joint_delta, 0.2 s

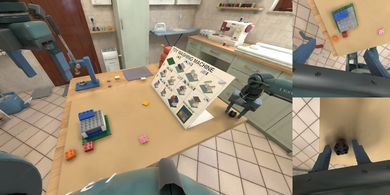R joints 89 46 -106 59 -82 74 -133, 570 -396 31, 1 0 -100, 57 82 0, 48. L joints -6 121 32 113 128 -98 36, 333 328 336, 0 0 -100, 0 -100 0, 110. Torso joints 371. Base. Camera 112 14 487, 74 12 -66, 16 -99 0

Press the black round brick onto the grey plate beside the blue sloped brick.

R500500500500500500500460 B500500500
